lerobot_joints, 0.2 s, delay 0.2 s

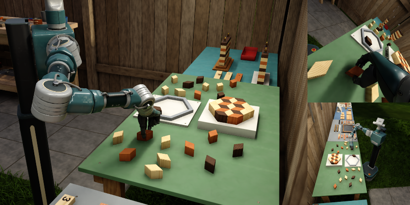R joints 103 106 -121 126 102 -48 -46, 329 -304 34, 0 0 -100, 55 83 0, 33, tips 15 22 124, 24 70 125, 6 70 125, -10 40 66, -21 39 60. Torso joints 683. Base. Camera -20 -1319 650, 32 85 -41, 94 -35 1
{"j1.pos": 103.4, "j2.pos": 105.9, "j3.pos": -121.4, "j4.pos": 126.0, "j5.pos": 102.1, "j6.pos": -48.3, "j7.pos": -46.3, "grip.pos": 34, "thumb_x.pos": 15.2, "thumb_y.pos": 22.5, "thumb_z.pos": 124.2, "index_x.pos": 23.8, "index_y.pos": 70.3, "index_z.pos": 125.0, "middle_x.pos": 6.3, "middle_y.pos": 70.0, "middle_z.pos": 125.2, "ring_x.pos": -9.8, "ring_y.pos": 40.3, "ring_z.pos": 66.4, "little_x.pos": -21.4, "little_y.pos": 38.8, "little_z.pos": 59.6, "t1.pos": 682.8, "forward.pos": 0.0, "left.pos": 0.0, "turn_left.pos": 0.0}

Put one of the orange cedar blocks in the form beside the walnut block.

{"j1.pos": 103.8, "j2.pos": 106.5, "j3.pos": -119.1, "j4.pos": 126.8, "j5.pos": 102.6, "j6.pos": -50.6, "j7.pos": -45.3, "grip.pos": 16, "thumb_x.pos": 16.2, "thumb_y.pos": 32.2, "thumb_z.pos": 122.3, "index_x.pos": 22.9, "index_y.pos": 66.3, "index_z.pos": 124.2, "middle_x.pos": 6.3, "middle_y.pos": 65.2, "middle_z.pos": 123.5, "ring_x.pos": -9.8, "ring_y.pos": 40.4, "ring_z.pos": 63.4, "little_x.pos": -20.5, "little_y.pos": 39.0, "little_z.pos": 56.8, "t1.pos": 682.8, "forward.pos": 0.0, "left.pos": 0.0, "turn_left.pos": 0.0}
